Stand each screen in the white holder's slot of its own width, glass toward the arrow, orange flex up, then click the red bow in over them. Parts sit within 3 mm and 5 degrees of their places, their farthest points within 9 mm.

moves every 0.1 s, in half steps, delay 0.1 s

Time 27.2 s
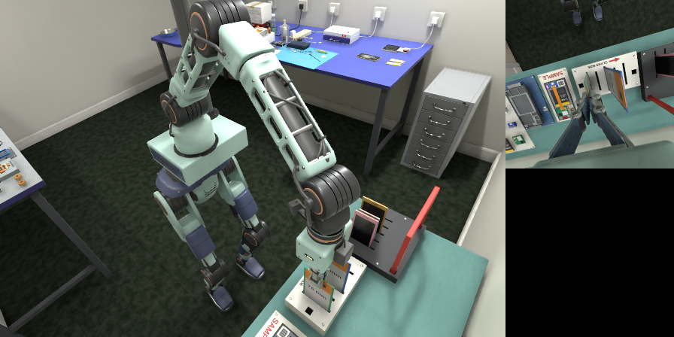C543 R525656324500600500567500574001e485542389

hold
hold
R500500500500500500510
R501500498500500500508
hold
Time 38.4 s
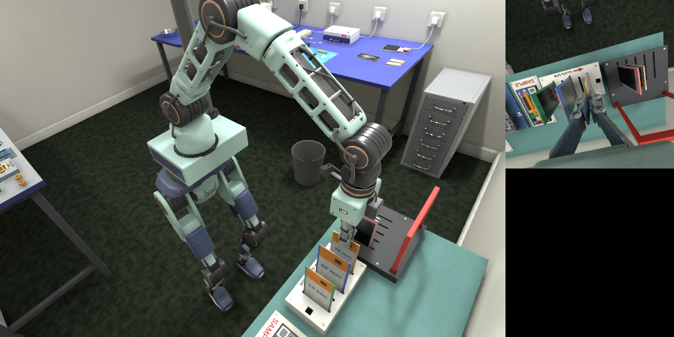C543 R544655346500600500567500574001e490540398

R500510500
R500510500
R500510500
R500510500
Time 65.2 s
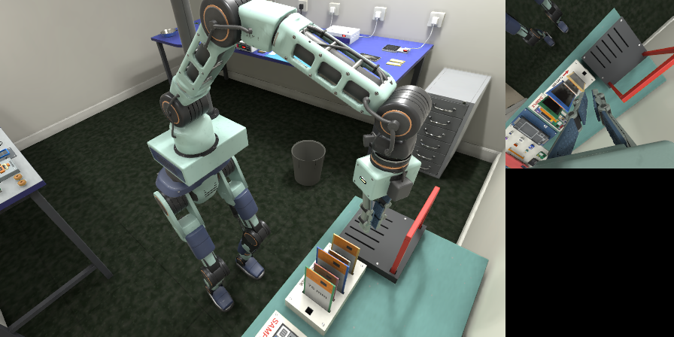C543 R561637348500600501599500515014e494542398

R594490533498598499500
R594490533500596500500
R592492532500590500500
R584498530498566499500
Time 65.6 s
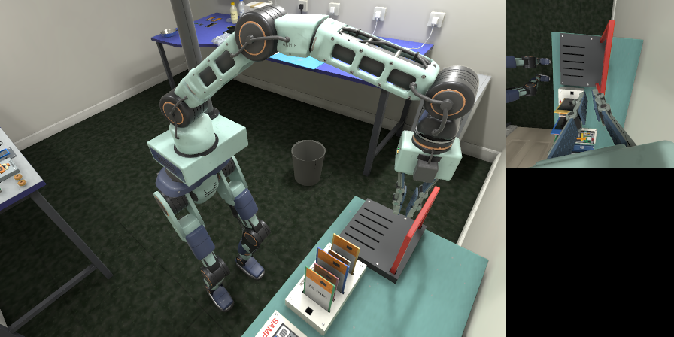C543 R578635354499600501589501454014e505551402

R571504525499536497500
R549510515499516497500
R530516507
R514514503
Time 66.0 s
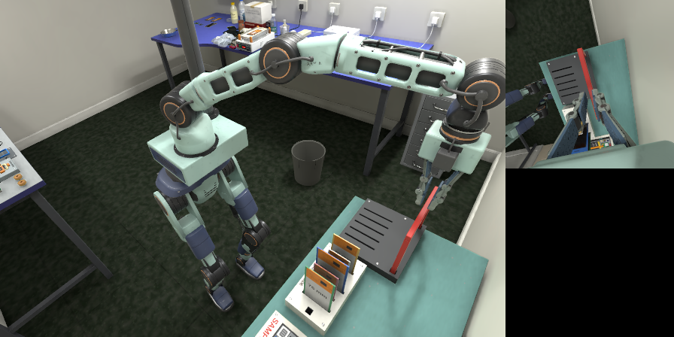C543 R592636359500600500575500433014e515565403

R504508502
R500502500
hold
hold
hold
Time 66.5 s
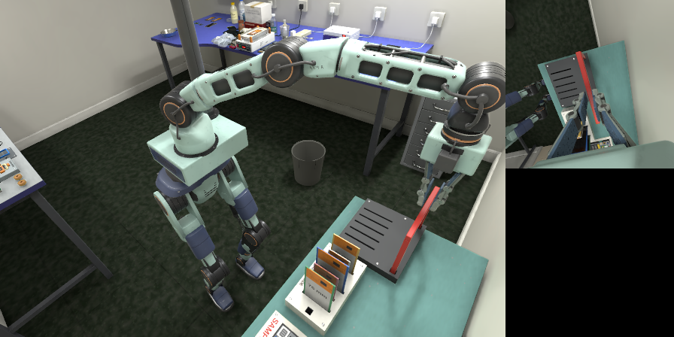C543 R593638359500600500575500434014e516567402

R500506500500500500516
R500516500
R501522503
R499522502
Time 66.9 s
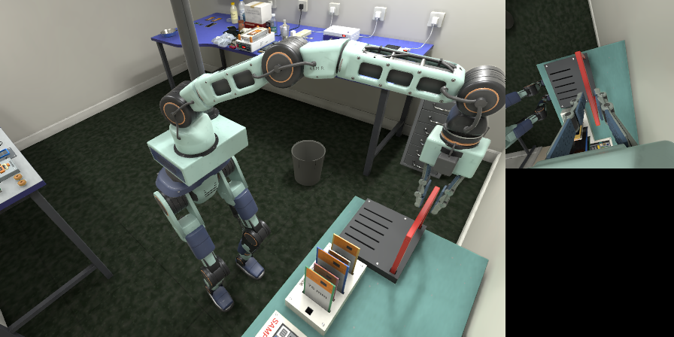C543 R593641359500600500575500434030e517567403

R500526500
R500530500
R500524500
R500512500
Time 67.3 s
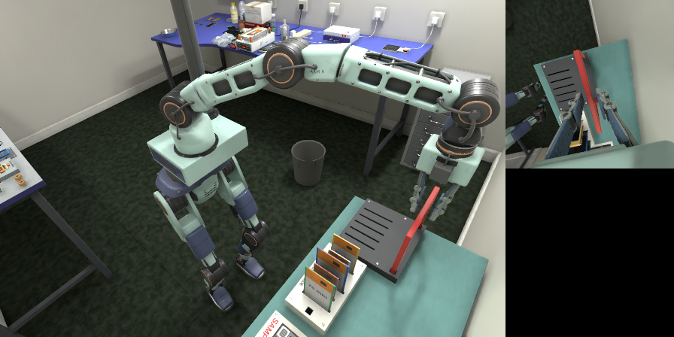C543 R593646359500600500575500434030e517568403

hold
hold
hold
R500500500500500500470
hold
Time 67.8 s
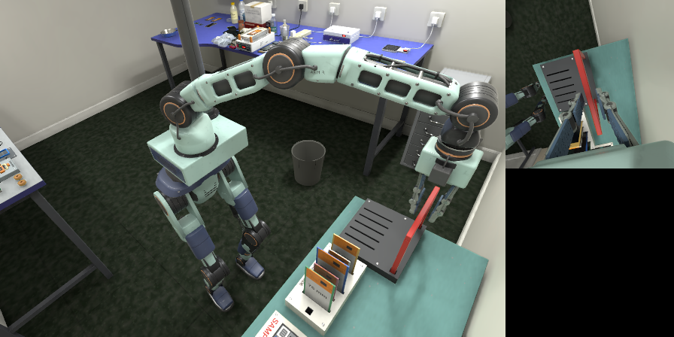C543 R593647359500600500575500434030e517568403

hold
hold
hold
hold
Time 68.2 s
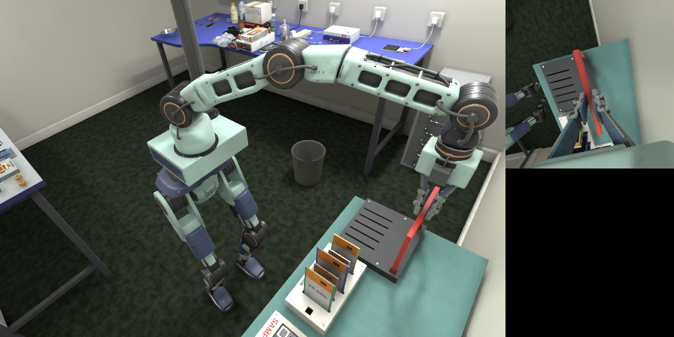C543 R593647359500600500575500434011e517568403

hold
hold
R500488500
R500472500
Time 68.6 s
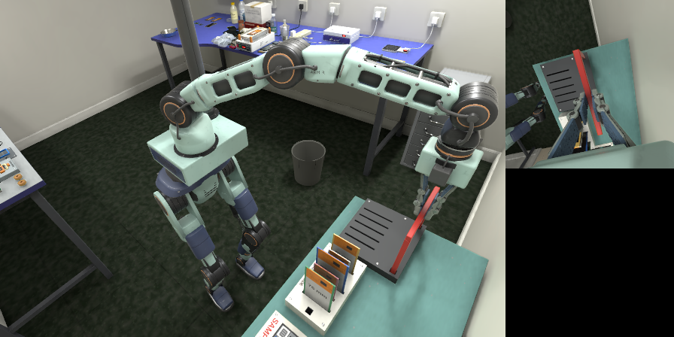C543 R593646359500600500575500434011e517568403

R496452495
R488444489
R464452466
R439470444
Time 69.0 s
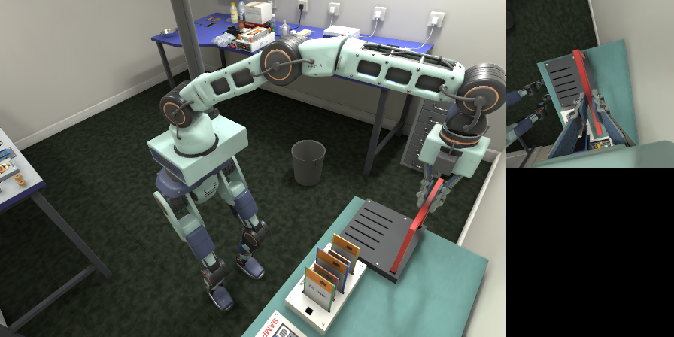C543 R591637358500600500575500434011e516566402

R426484430
R425494429
R424498431
R423498428
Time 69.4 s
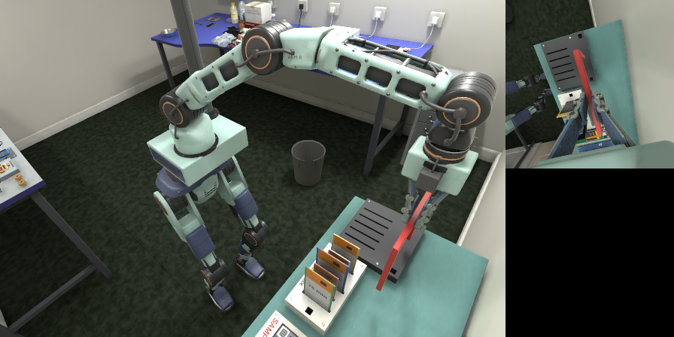C543 R573634341500600500575500434011e505555396

R423498428
R422498430
R418498442
R413498459
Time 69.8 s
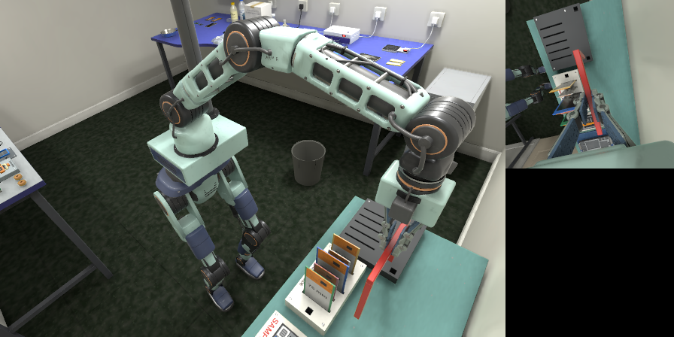C543 R558634328500600500575500434011e499552392

R417498498
R427498533
R438500551501500503500
R446502548
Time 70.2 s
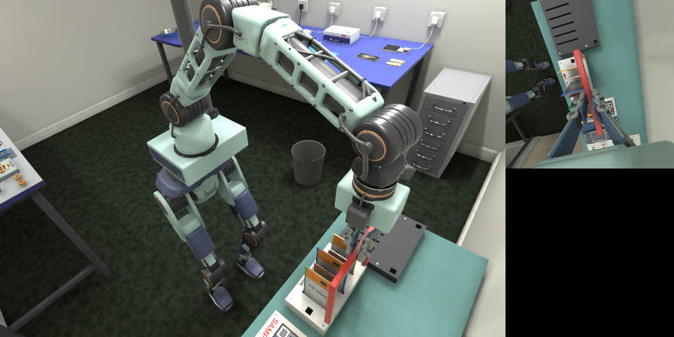C543 R541634329501600500575499434011e490542394

R464508533
R478514520
R491512509
R499508502
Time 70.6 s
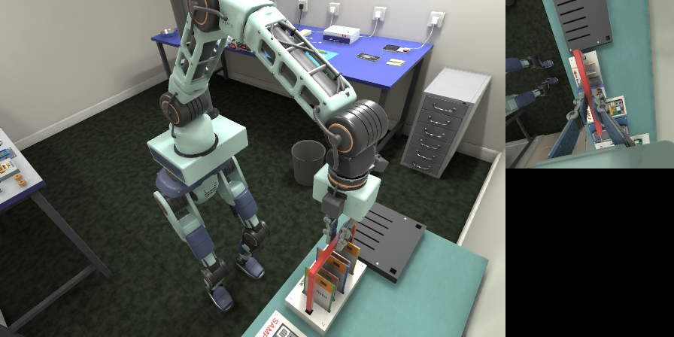C543 R534636336500600500575500434011e484535400

hold
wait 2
R500500500
R500504500
R500510500498502499500
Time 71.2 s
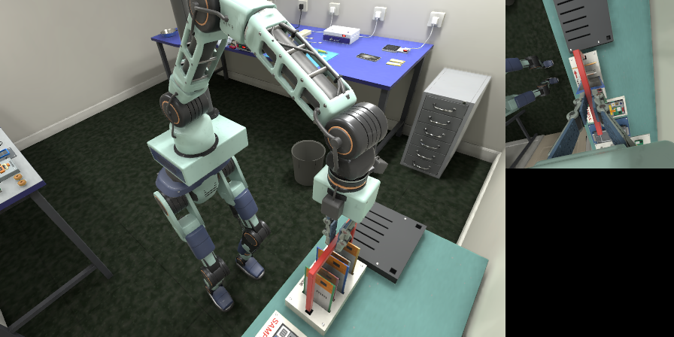C543 R534637336500600500575501433011e485535400

R500512500
R500510500
R500510500
R500510500
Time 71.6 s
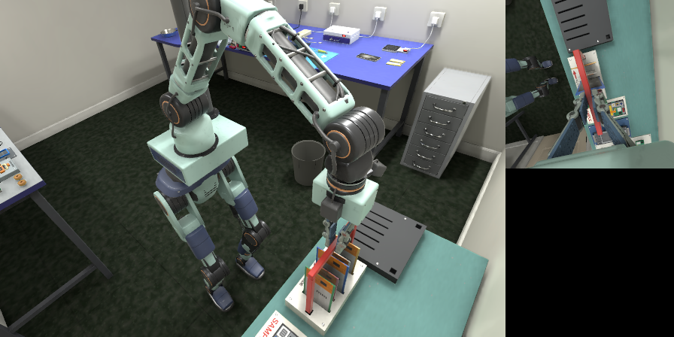C543 R534639336500600500574500433011e485535400

R500510500
R500510500
R499512502
R499512502
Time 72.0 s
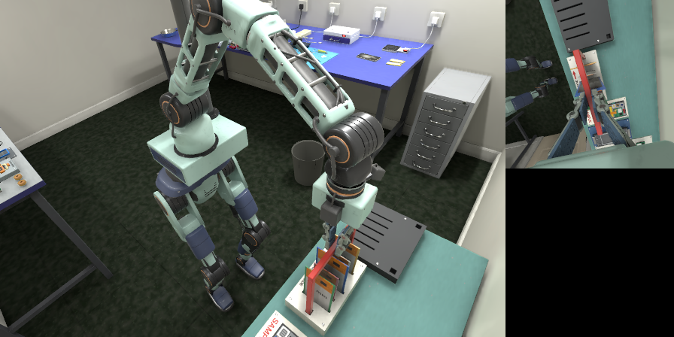C543 R534642336500600500574500433011e485536399

R500510500
R500510500
R500510500
R500510500
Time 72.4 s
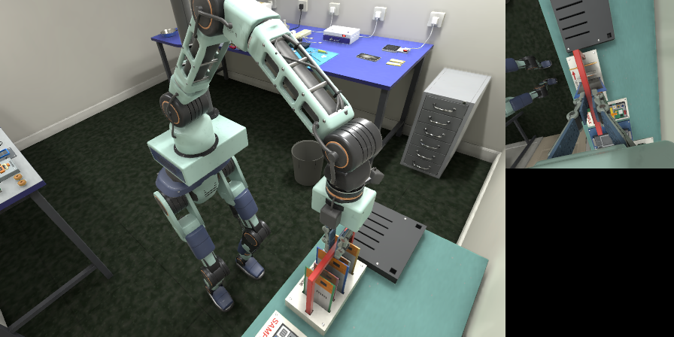C543 R534644336500600500574500433011e486536399

R500510500
R500512500
R500510500
R500510500
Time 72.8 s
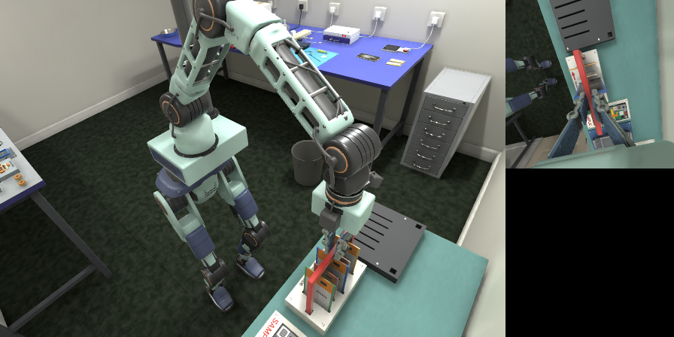C543 R534647336500600500574500433011e487537398

R499514502
R499516502
hold
hold
R499508502
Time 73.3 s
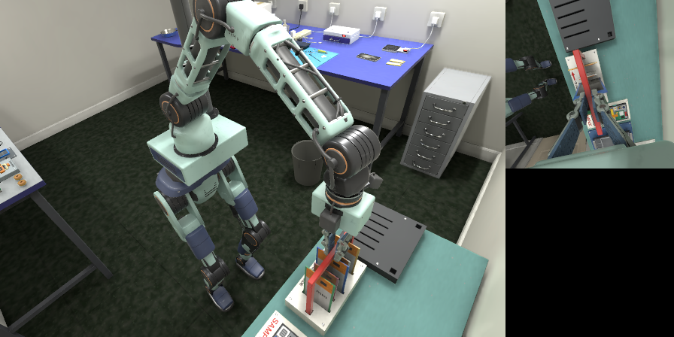C543 R534647335500600500574500433011e487538398

R499502502
R499498502
R499494502
hold
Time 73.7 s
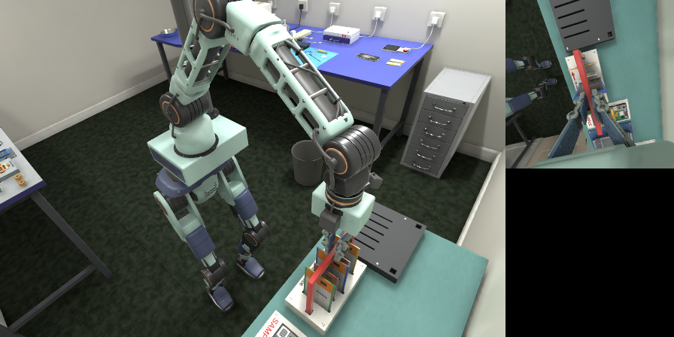C543 R534647335500600500574500433011e487537398

hold
R499498502
hold
hold
hold
R500498500
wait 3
R500500500500500500534
hold
hold
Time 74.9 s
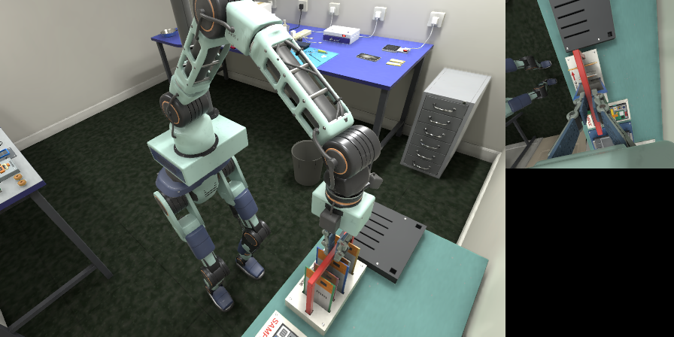C543 R534647335500600500574500433011e487537398

hold
hold
hold
R500498500
